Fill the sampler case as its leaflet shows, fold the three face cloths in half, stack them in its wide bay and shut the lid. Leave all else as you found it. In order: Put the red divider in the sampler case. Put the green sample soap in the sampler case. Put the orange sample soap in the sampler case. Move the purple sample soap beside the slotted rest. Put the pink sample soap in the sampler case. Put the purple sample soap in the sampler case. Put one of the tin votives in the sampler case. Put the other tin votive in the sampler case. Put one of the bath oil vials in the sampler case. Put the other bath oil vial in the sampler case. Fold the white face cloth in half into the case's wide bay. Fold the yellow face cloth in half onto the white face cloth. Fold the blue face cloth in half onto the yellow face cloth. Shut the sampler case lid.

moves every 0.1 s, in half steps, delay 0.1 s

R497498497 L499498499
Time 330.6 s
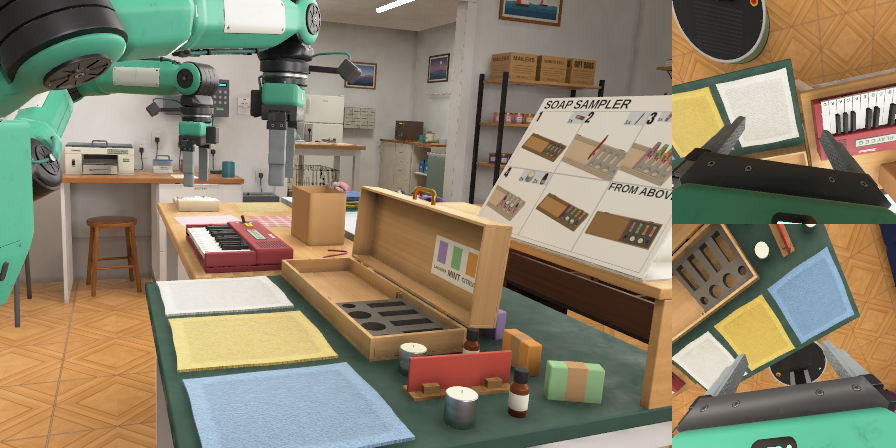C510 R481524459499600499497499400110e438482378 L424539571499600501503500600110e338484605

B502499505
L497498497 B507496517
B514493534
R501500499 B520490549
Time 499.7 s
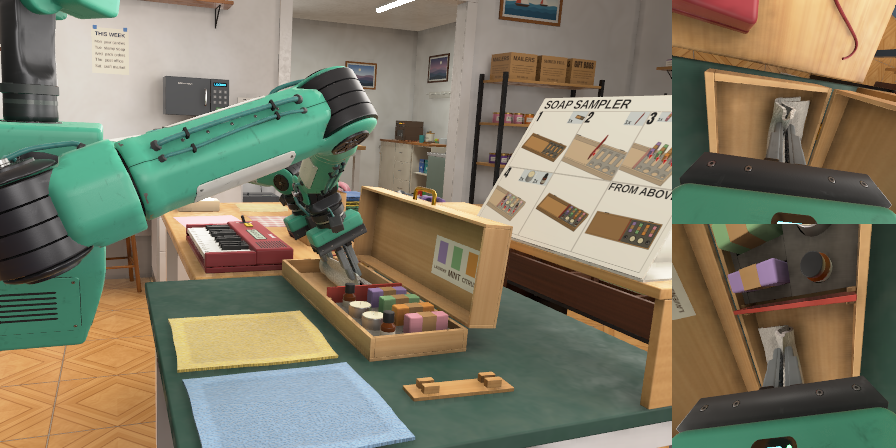C510 R512583551540590515415543468004e497498455 L497583590540590515585457532004e392524622

R475510489498500506500 L477508490498500506500
R474510487498500506500 L472510489496500507500
R474510487498500506500 L472510489498500509500
R474512487496500507500 L472510489499500507500
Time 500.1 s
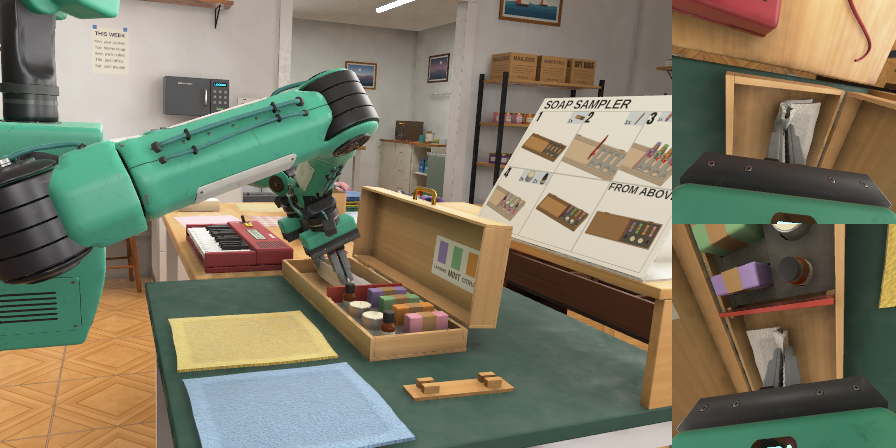C510 R506586548536592514414538467004e498498455 L491585588535593513587463532004e390525623

R475512489498500509500 L475512489499500507500
R477510490498500509500 L477510490496500507500
R478510489496500507500 L478510491496500507500
R480510490498500506500 L481510491498500506500
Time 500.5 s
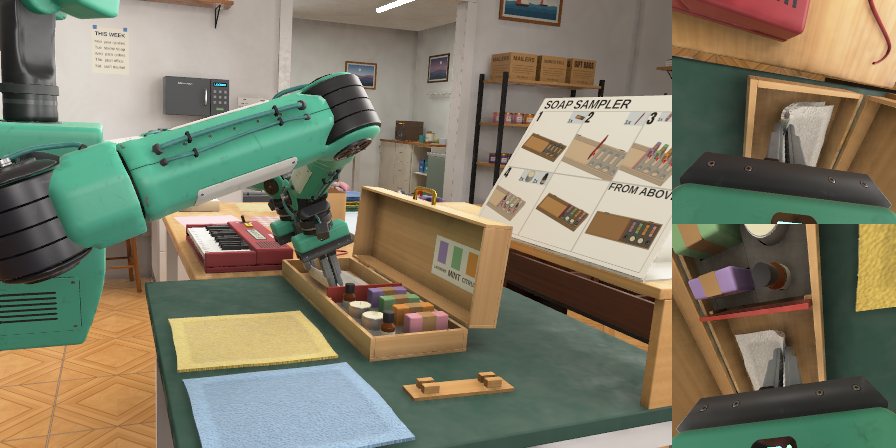C510 R502588547531594512412533467004e498500455 L487588586531594511588467533004e388526623

R483510493498500506500 L483510493499500507500
R491508495 L488508495
R497506497 L496506496
R497502497
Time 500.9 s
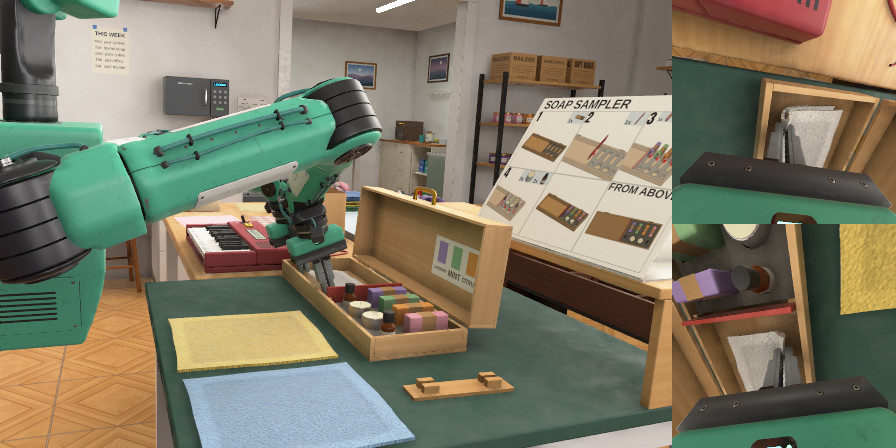C510 R499591546528595510411530466004e499501455 L484590585528596510590471533004e388526623

hold
R499498499501500501500
hold
hold
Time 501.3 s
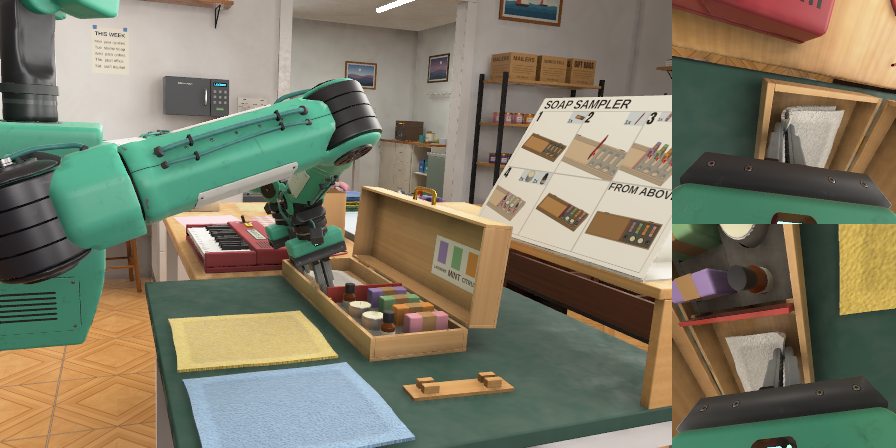C510 R499591546528595511411530466004e499501455 L484591585528596510590471533004e388526623

hold
R501498499500500500514 L501498499500500500514
R504498498 L503496500
R504498498 L503496500
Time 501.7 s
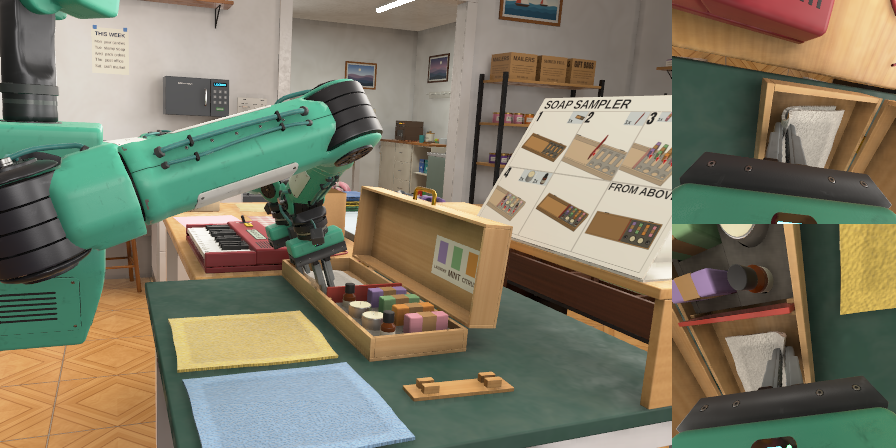C510 R499591546528595511411530466018e499502455 L484591585528596510590471533019e388526623

R501496499
hold
hold
hold
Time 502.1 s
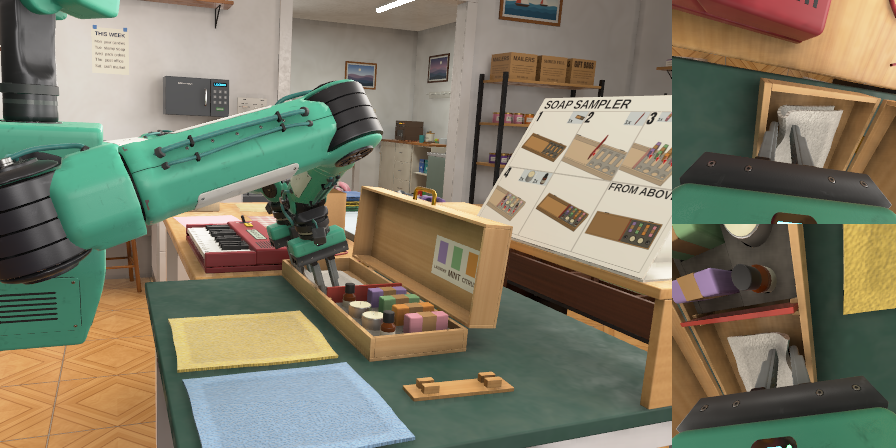C510 R500591546528596511411530466018e499502455 L485590586528596510590471533018e388526623

R497492497 L499492499
R497484497 L497484497
R497474497 L497474497e501488499
R496468496500500500503 L497468497500500500503e497484500
R494462492 L494460492
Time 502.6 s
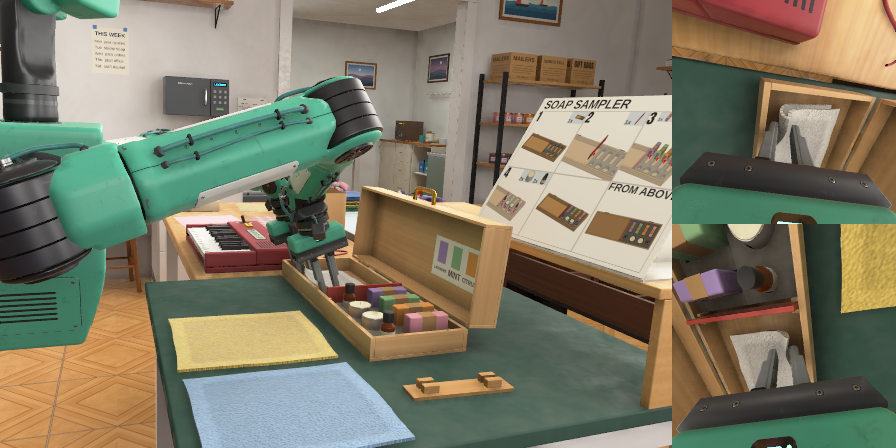C510 R499587546528596511411530466018e499499454 L484587586528596510590471533020e388524623

R492456488499500501509 L492456488500500503506
R489452485499500504500 L489452485499500504500
R488450484498500506503 L486450482498500506500
R489458485498500506500 L488458484498500506500
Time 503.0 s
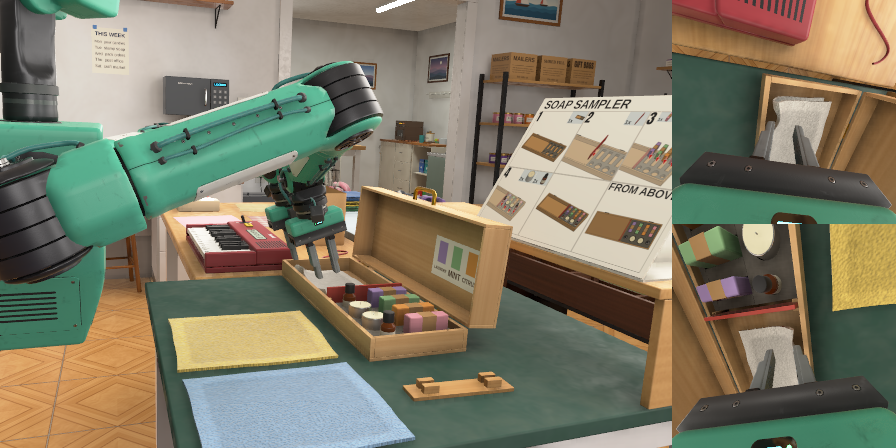C510 R498578544526596510410527466030e499494450 L483577583526596509590473534027e387521623

R491470489 L492470488
R495486493 L497484495
R498494496 L498494496500500500503
hold
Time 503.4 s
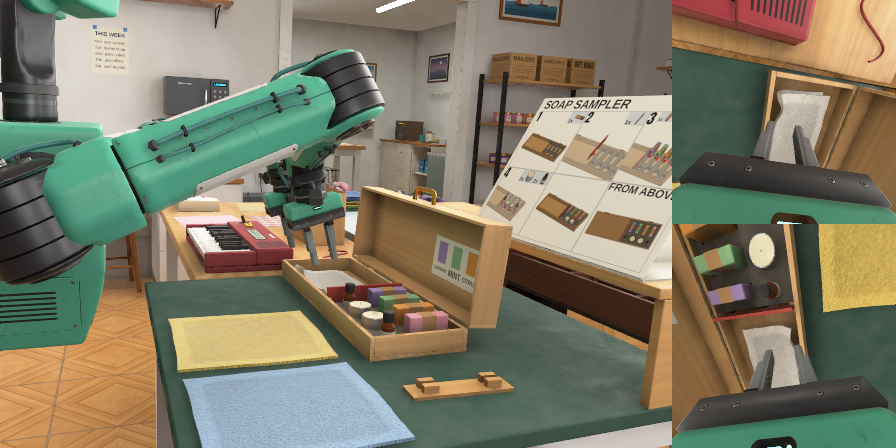C510 R496573542524597509410525466030e499492449 L481572582524597509591475534031e388520623

hold
hold
hold
R493498486500500503500 L494496489500500503500
R486498474499500504507 L486496474499500504507
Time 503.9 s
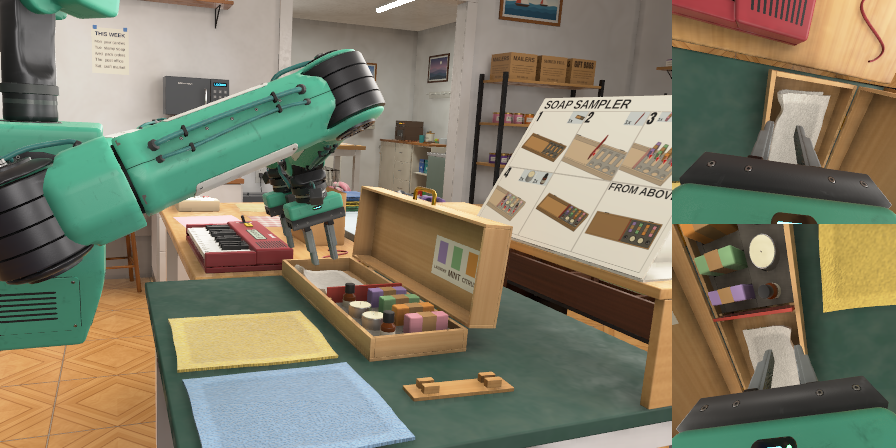C510 R496573541523597509409525466030e499492448 L481572581523597508591476534030e388520622

R476496452498500506500 L477494450498500506500
R468496434498500506508e510484455 L468494434498500506506e519486493
R461496423498500509500e509482447 L461494423498500509500
R460496419496500510505 L457496419496500510505
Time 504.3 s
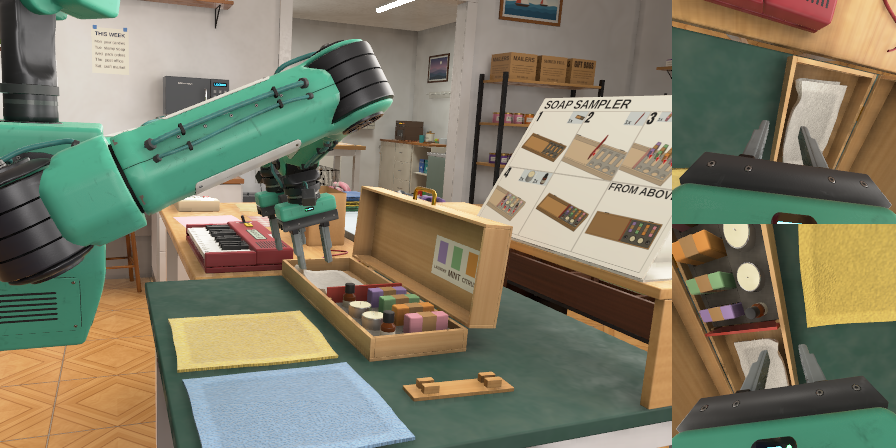C510 R489572526517598507408519465049e501489438 L474571566517598507592482534049e392517621

R460496419496500510500 L460498419496500510500
R461498417496500510500 L461498417496500510500
R465504416496500510500 L466502414496500510500
R472508414495500509504 L472508414496500507503e558484477
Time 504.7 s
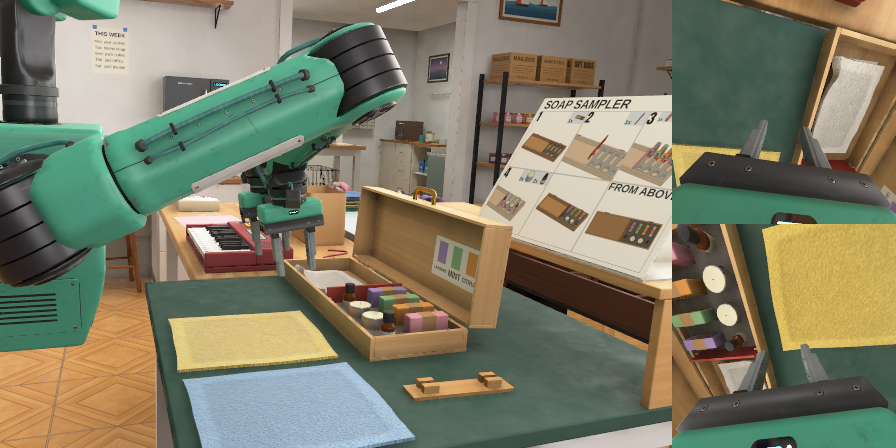C510 R481573509510599505407511465053e504487425 L466572549510599504593489535052e401515619

R478514414496500507500 L478514414496500507500
R480516413496500507500 L479516412496500507500
R480518413496500507500e507506432 L479516412498500509500
R480518413496500507500e504506432 L480516413496500507503
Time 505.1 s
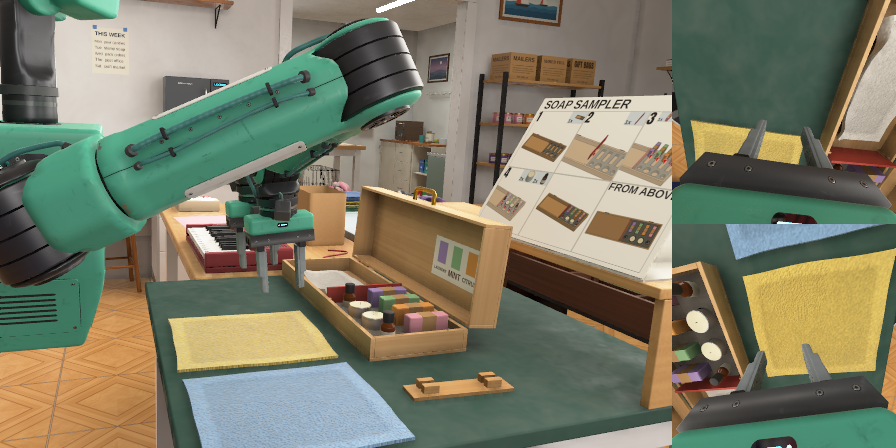C510 R478576493506600502407506465052e506488410 L462575532506600503593494535052e416512612

R481516416498500506500e504510429 L480516413498500506500
R482518418498500506503e503518430 L481518416498500506500
R484522430498500506500e502518440 L483522429498500506500
R487528446498500506500e503518457 L487526446498500506500
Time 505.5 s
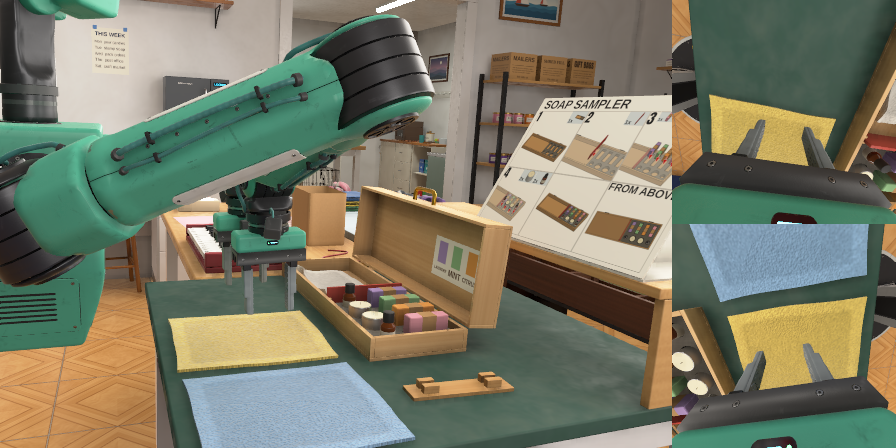C510 R474581474501600501407501464055e507491395 L459580514501600501594499535055e431512602

R491532468 L491530468
R496532486 L496532486
R497526497 L497526497
R497516500 L497518500
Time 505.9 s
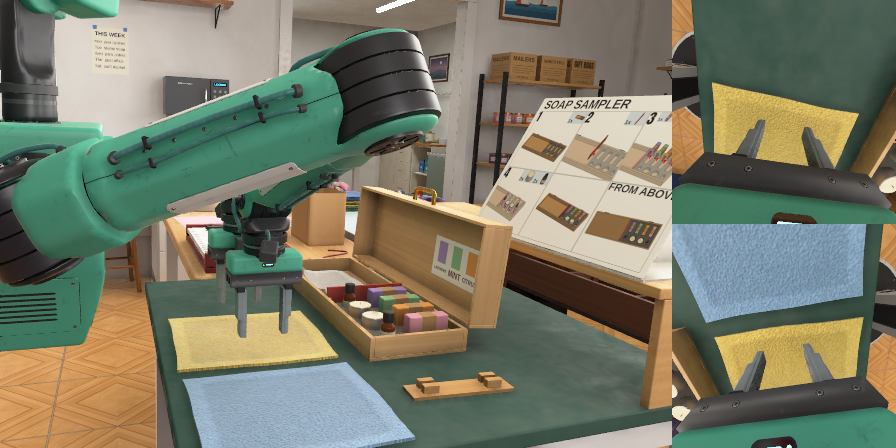C510 R473587471500600500407500464055e508494393 L458586511500600500594500535055e436516599

hold
R499502499 L499500499
hold
hold
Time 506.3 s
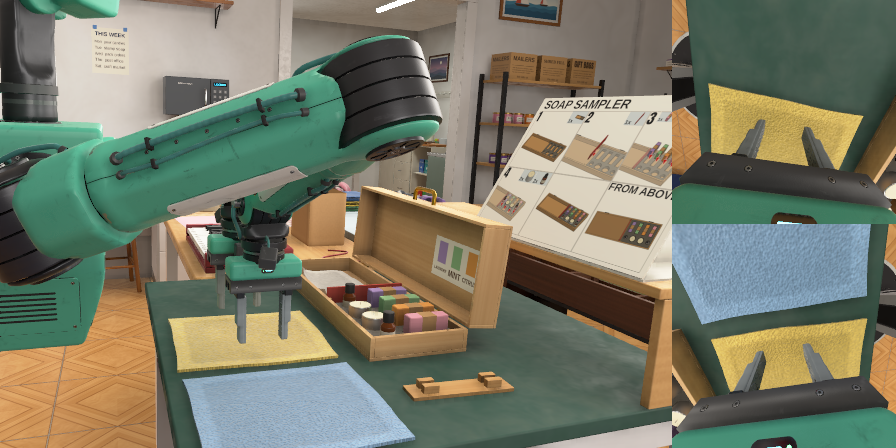C510 R473588471500600500407500464055e508495394 L458587511500600500594500535055e437517599

hold
hold
R499498501
R497498503
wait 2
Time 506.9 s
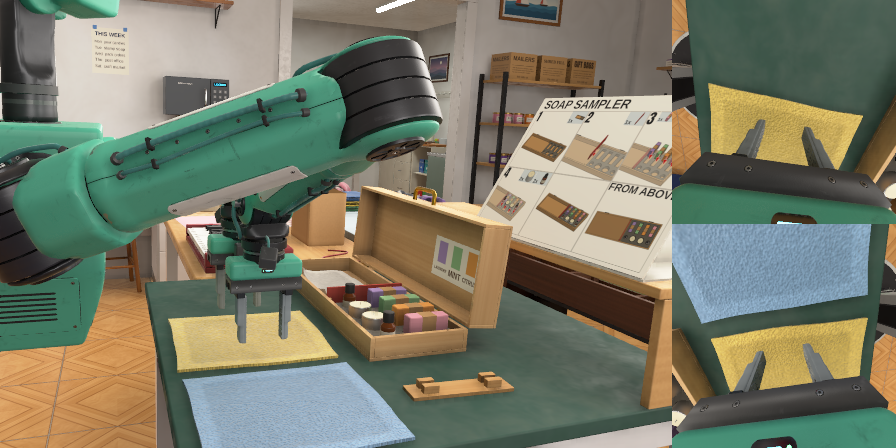C510 R473588472500600500407500464055e508495394 L458587511500600500594500535055e436517599

hold
R497506500500502500500 L500506500500502500500
R496516499500504500500 L500516503500504500500
R494524500500504500500 L502526504500504500500
R493526502500504500500 L502530504500504500500
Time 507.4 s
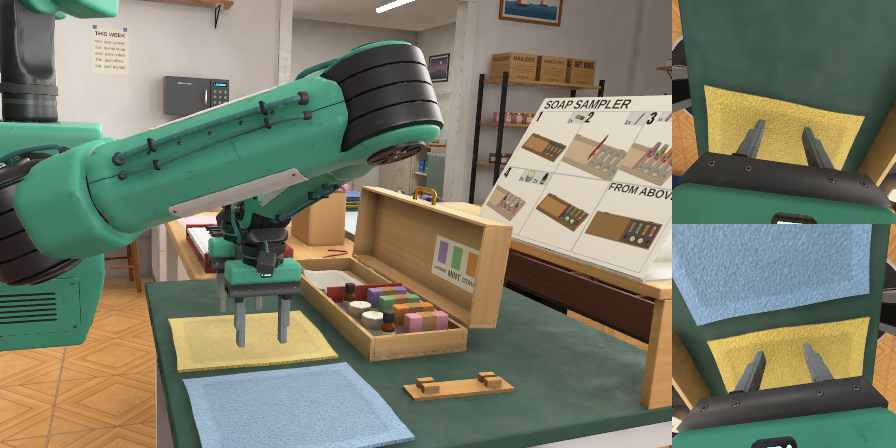C510 R473592472500600500406500467055e509497395 L459591512500600500594500533055e437519599

R494522500 L502524504
R497516500 L500516500
R499510499 L499510499
R499506499501500499497 L499506499
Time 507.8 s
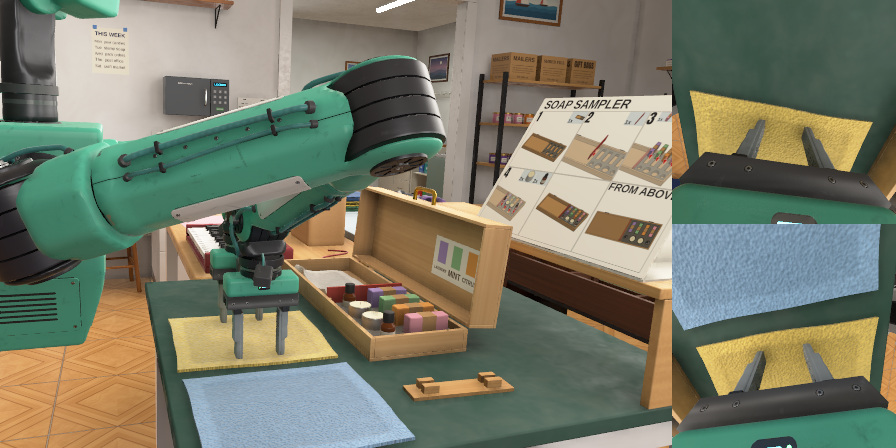C510 R472595472500600500405500467055e510499397 L459594512500600500595500532055e437521600

R499506499 L499506499
hold
hold
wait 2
R500504500500500500495 L499504499500500500494
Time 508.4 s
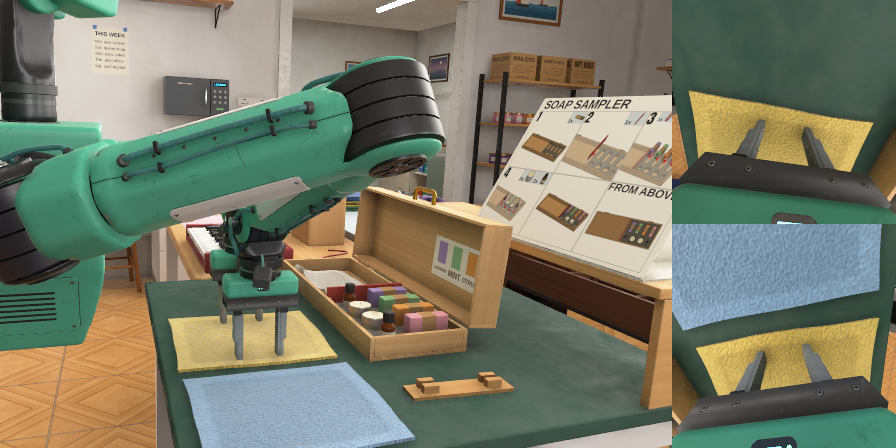C510 R472595472500600500405500467053e510499397 L459595512500600500595500532055e437522600

hold
hold
hold
R500504500500500500493 L499504499500500500493
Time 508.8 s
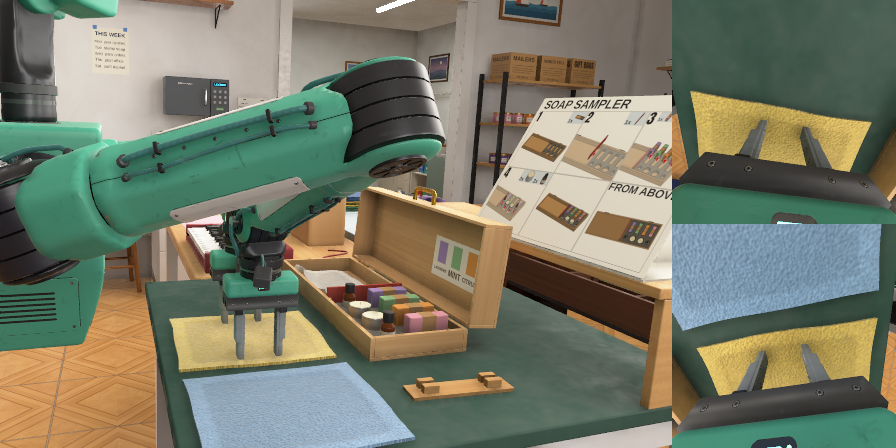C510 R472595472500600500405500467044e510499397 L459595512500600500595500532044e437522600

hold
hold
hold
R499504499501500499494 L499504499500500500493
hold
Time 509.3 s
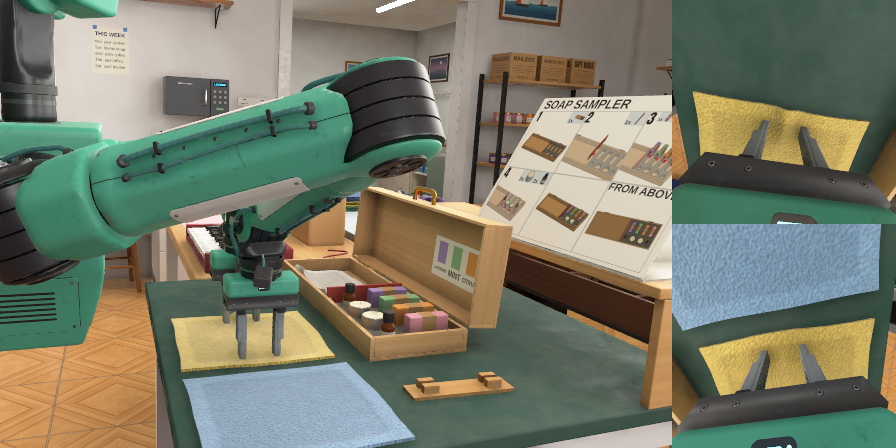C510 R472595472500600500405500467039e510499397 L459595512500600500595500532038e437522599

hold
hold
R500506500499500499493 L499504499499500499494
hold
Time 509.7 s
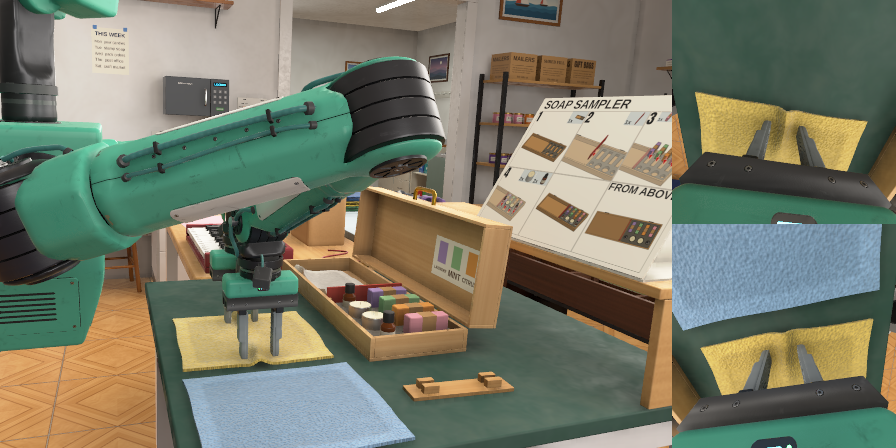C510 R472595472500600500405500467033e510499397 L459595512500600500595500532033e437522600

R500504500500500500500
hold
R500506500500500500494 L500504500500500500493
hold
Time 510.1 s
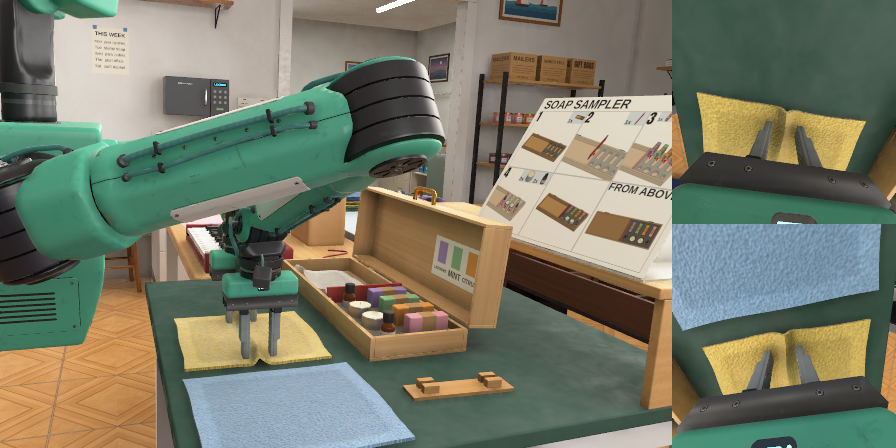C510 R472595472500600500405500467028e510499397 L459595512500600500595500532027e437522600

hold
hold
R500504500500500500493 L500504500500500500494
hold
hold
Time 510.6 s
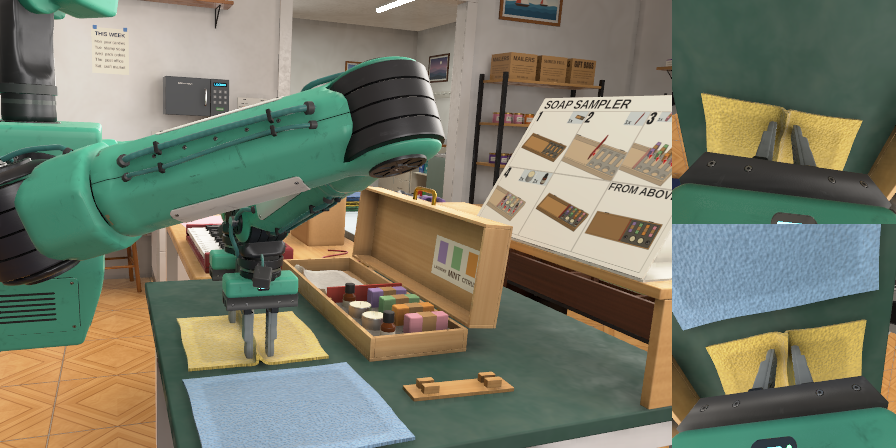C510 R472595472500600500405500467022e510499398 L459595512500600500595500532022e437522600

hold
R499504499501500499493 L497504500500500500493
hold
R499506499500500500500
hold
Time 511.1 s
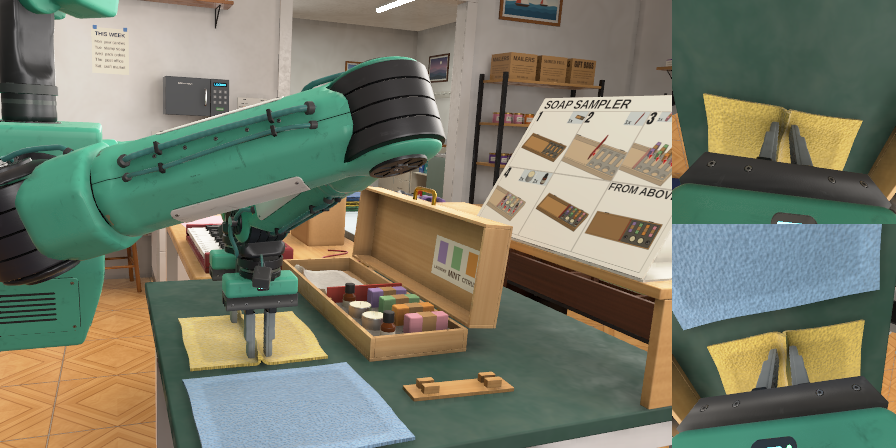C510 R472595472500600500405501468016e510499397 L459595512500600500595500532016e437522600

R500504497500500500493 L499504501501500501493
hold
R500506500500500500496 L500504500500500500496
hold
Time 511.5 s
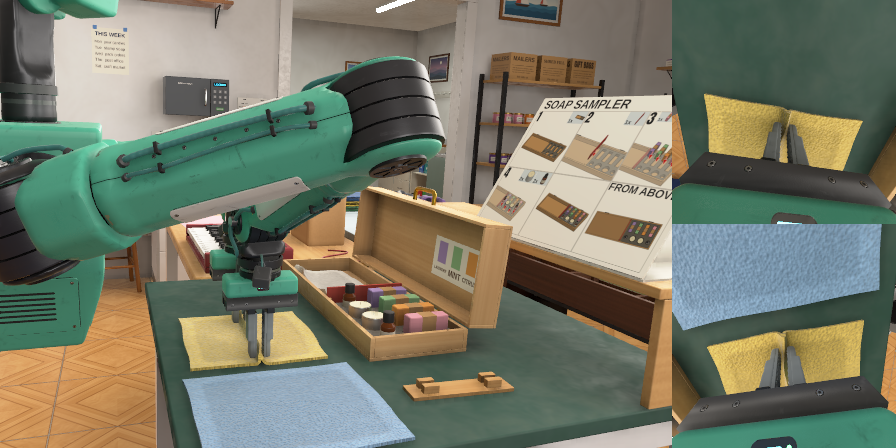C510 R472595472500600501405500468006e510499397 L459595512500600500595500532005e437522600

R500504500500500500497 L500504500500500500497
hold
hold
hold
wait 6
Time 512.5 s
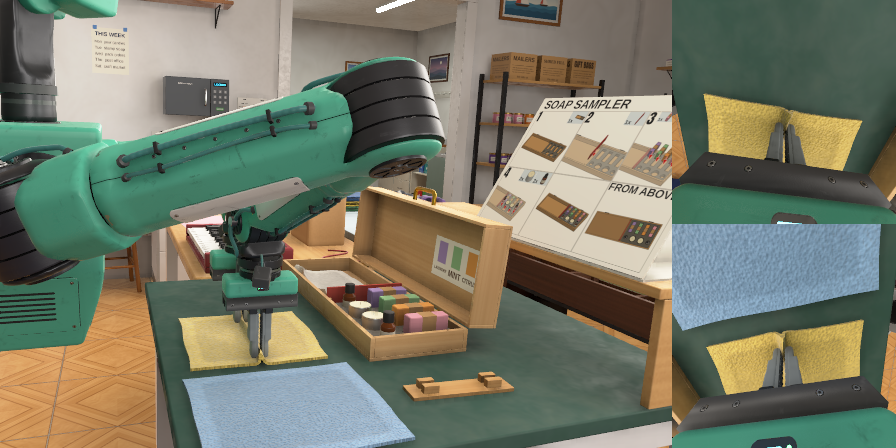C510 R472595472500600500405500468005e510499397 L459595512500600500595500532004e437522600

R501498499e497494500 L497498500
R501488499500498500500 L496488499500498500500
R503476500 L496476499
R501466501500496500500 L494464498500496500500
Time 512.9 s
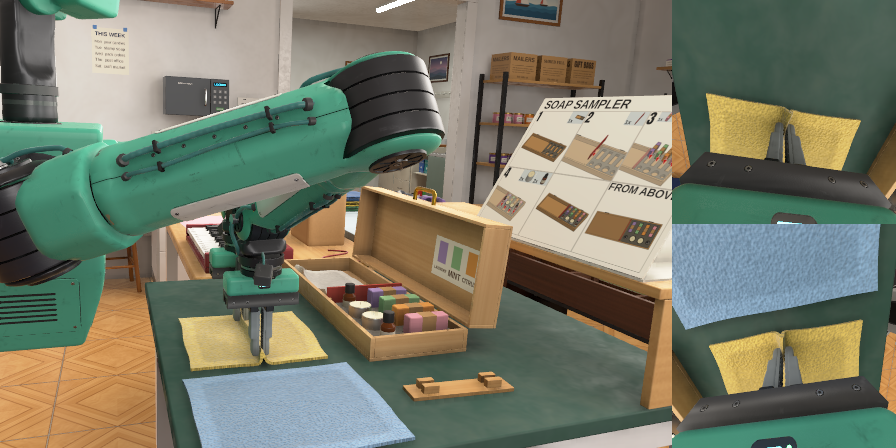C510 R473593472500600500406500467005e509497396 L459592512500600500594500533004e436520600

R500462500 L494460498
R501458501 L496458499e493472502
R501454501500498500500 L497454500500498500500e492468501
R501450501 L500450503
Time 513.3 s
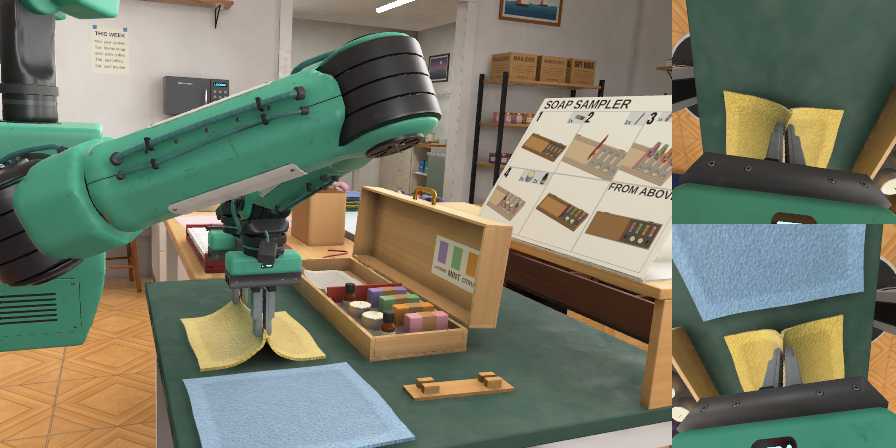C510 R473584472500600500406500465005e507493393 L458583512500600500594500535004e435514600

R502446504 L502446504
R502444504 L502444504
R502444504e484472488 L500444503
R500448503 L500448503
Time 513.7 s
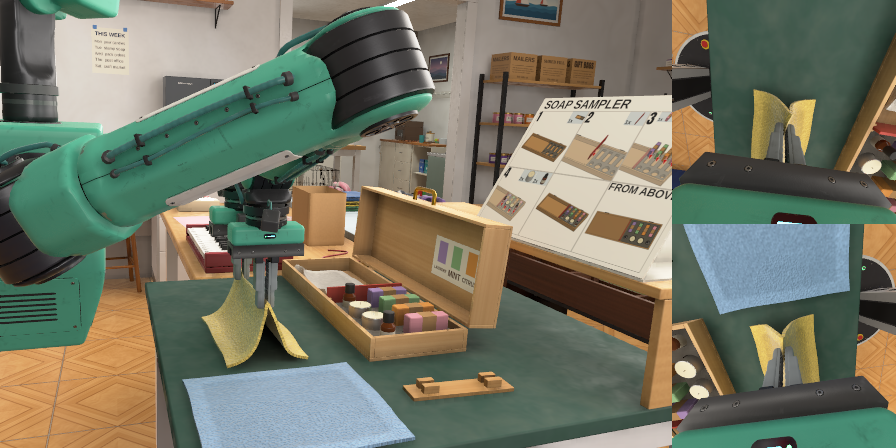C510 R474572473500600501406500465005e504487390 L459572513500600500594500535004e432508601

R499458501 L500456503
R500470500 L500468503
R500484500 L500484503
hold
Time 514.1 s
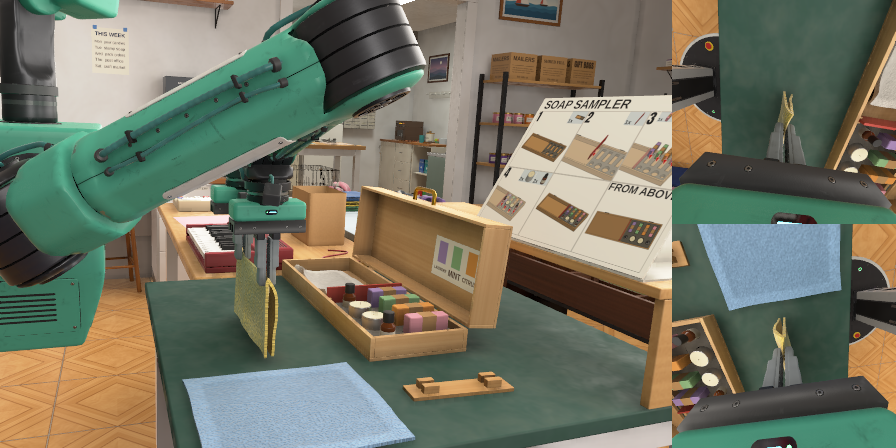C510 R474565474500600500406500465005e502485389 L459565513500600500594500535004e430505601

L499498499
hold
hold
R499496507 L499498507
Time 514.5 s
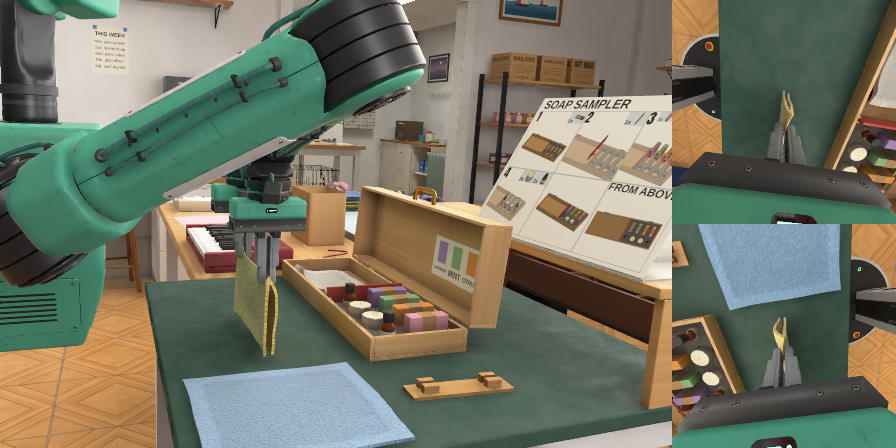C510 R474565474500600500406500465005e502485389 L459564513500600500594500535004e430505601

R501492517500500497500 L500494518501500499500
R501488533501500496500 L501488533503500497500
R500484545502500494500 L500484545502500494500e458498530
R502480558502500494500 L501480559502500494500e443498538
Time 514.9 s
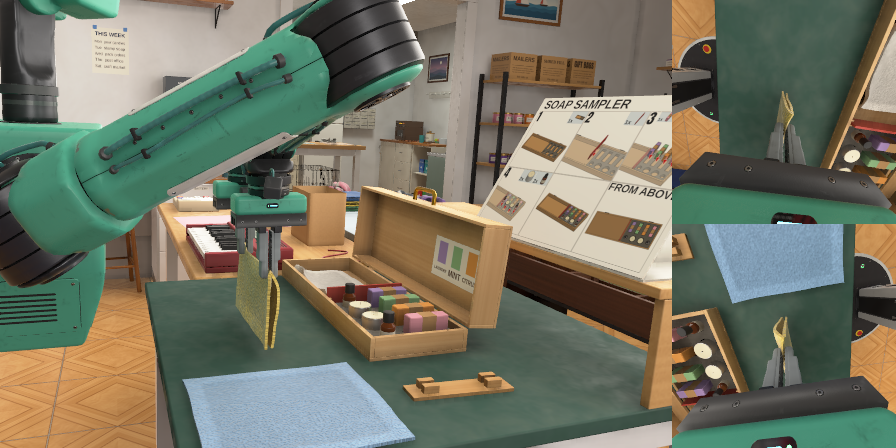C510 R475563480502600501406503465005e502483395 L460562520502600501594498535004e424505605

R503476566501498493500 L501476568502500494500e436502539
R502474571502498491500 L504474571504498493500e436508539
R502474571504500493500 L504474571504498493500e436510537
R503474569504500493500 L504474571504500493500e434508532
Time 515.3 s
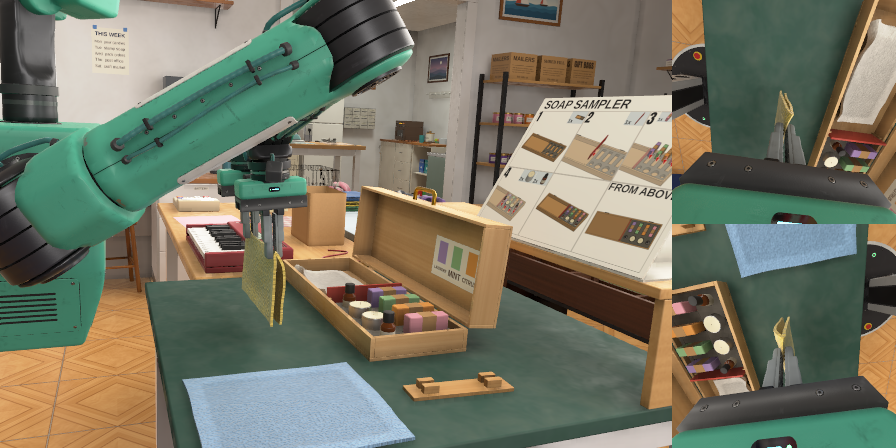C510 R475558495507600503407508465004e501478409 L460558535507600502593493535004e410506613

R504474568504500493500 L504474571505500491500e434508530
R506476569505500491500 L506476569505500491500e441512525
R510480567505500491500 L510478567504500493500e447514520
R517484566502500491500 L518484567504500493500e452514519
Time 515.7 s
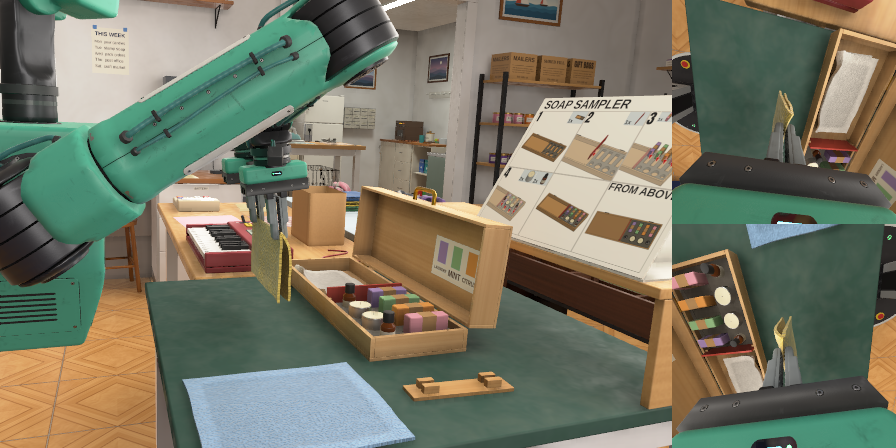C510 R477553511513599505407514465004e498476422 L462553550512599505593487534004e397508618

R525488565502500491500 L527490566504498490500
R532494563504500490500 L532494563504498490500
R538496560505500491500 L538496563505500491500
R541498560505500491500 L539496561505500491500
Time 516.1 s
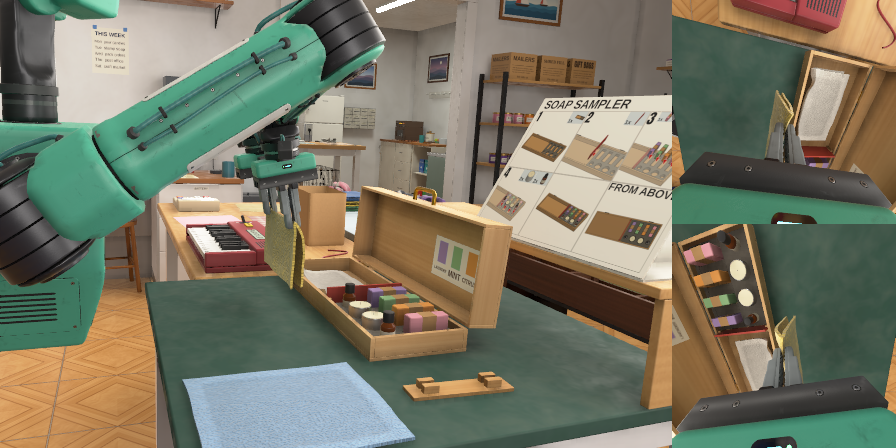C510 R484552527519598507408521466004e496477433 L470552566519598507592480534004e390512621

R541498560504500490500e489508549 L539498561505500488500
R539498561504500490500e488510550 L539498561505500488500
R541498560504500490500e490516547 L539498561504500490500
R546500551504500490500e493518542 L546498554505500491500
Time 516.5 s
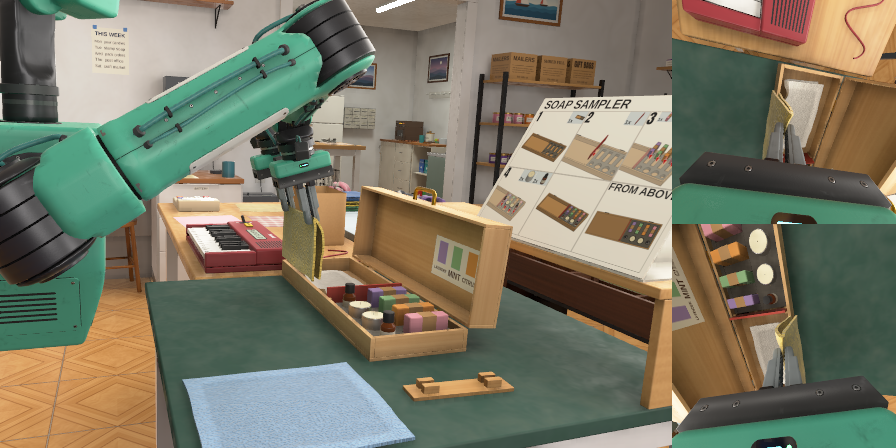C510 R492552539525596509410526466004e493479444 L477552578525596509590473534004e386514622

R551500542505500488500e494516534 L551500545505500491500
R557500535505500488500e497516527 L555500535505500488500
R561502527505500488500e501518520 L557502526505500488500
R562504523505500488500e503520518 L561504525505500488500
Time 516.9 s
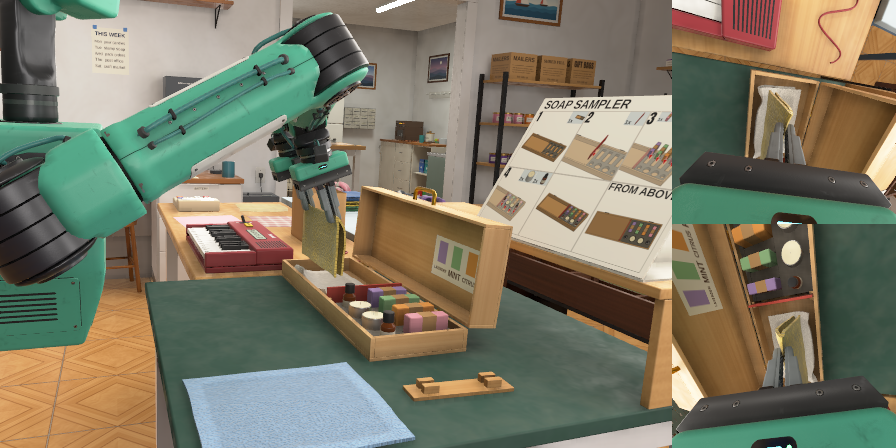C510 R504553548532594512412534467004e493482450 L489552587531594512588466533004e390515621

R562504520505500488500e502520515 L562504523505498488500
R561504519504500490500e502520515 L559504520505500488500
R555506516505500491500 L554506518504500490500
R545512513504500493500 L545510513502500491500
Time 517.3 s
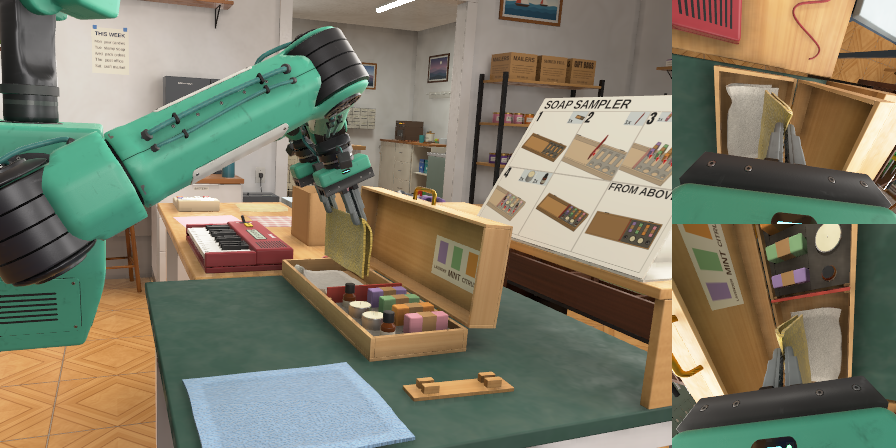C510 R518555553539591515415541468004e493486453 L503555593539591514585459532004e396516620

R536518510502500494500 L535516509502500494500
R524522506501500496500 L523522507
R516524503 L516524503
R510522501 L509522502e507504498
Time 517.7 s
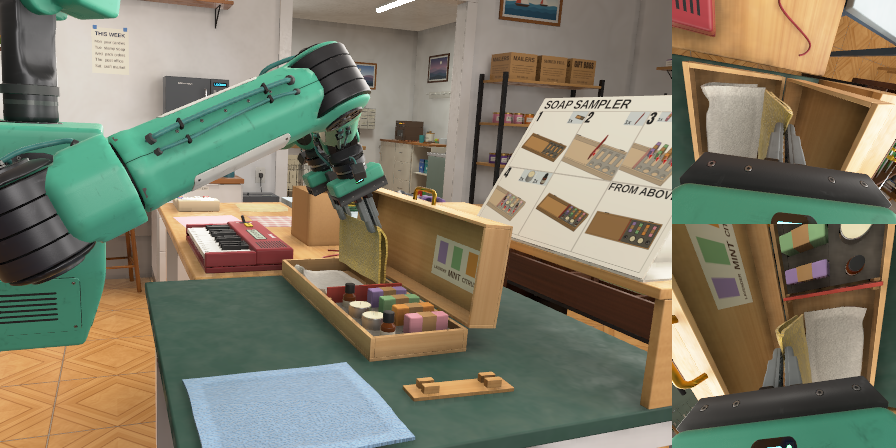C510 R523559555541590515416543468004e494490455 L508559594540590515585457531004e400518619

R507520501 L507518501
R504514498 L504512498
R503508497 L501508499501500499500
hold
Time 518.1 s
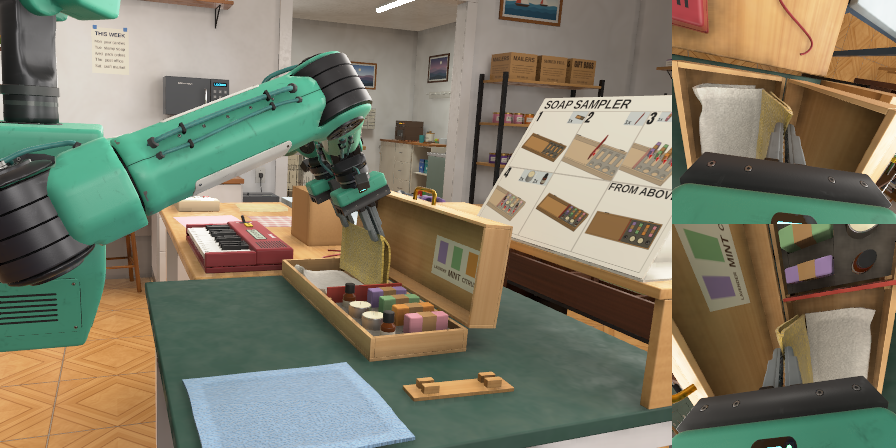C510 R524563556540590515416543468004e495493456 L509563595540590515585457531004e400519619

hold
hold
hold
hold
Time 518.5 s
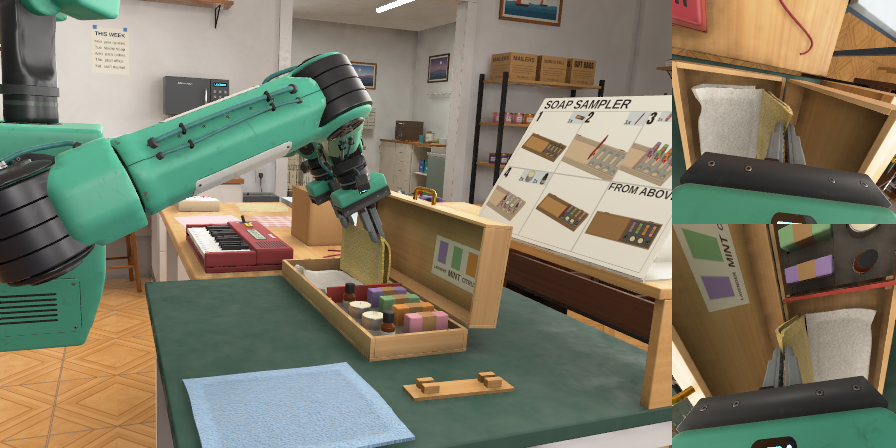C510 R524563556540590515416543468004e495493456 L509563595540590515585457531004e400519619

R500496494
hold
hold
hold
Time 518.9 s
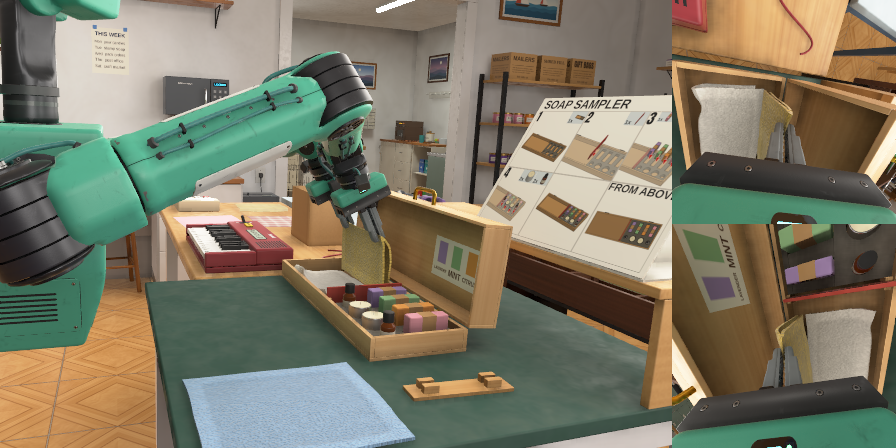C510 R524563555540590515416543468004e495493455 L509563595540590515585457531004e400519619

hold
hold
hold
hold
